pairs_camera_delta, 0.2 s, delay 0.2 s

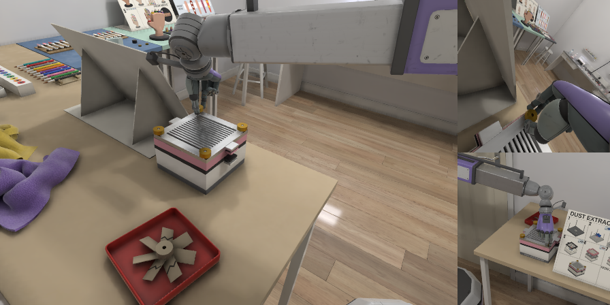R -81 -121 742, -5 81 58, 15 -57 81, 16, tips 15 32 121, 24 63 123, 5 64 123, -8 28 66, -16 30 57. Base. Camera 1216, 5 -81 -58

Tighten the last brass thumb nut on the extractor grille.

position x=+1 y=-1 z=+0 rotation rx=+0.4 ry=-6.4 rz=-4.8 grip=-14 thumb thumb_x=+0 thumb_y=+4 thumb_z=-1 index index_x=-1 index_y=-2 index_z=-1 middle middle_x=+0 middle_y=-2 middle_z=+0 ring ring_x=+0 ring_y=+0 ring_z=-1 little little_x=+0 little_y=+0 little_z=+0 | base forward=+0 left=+0 turn_left=+0.0
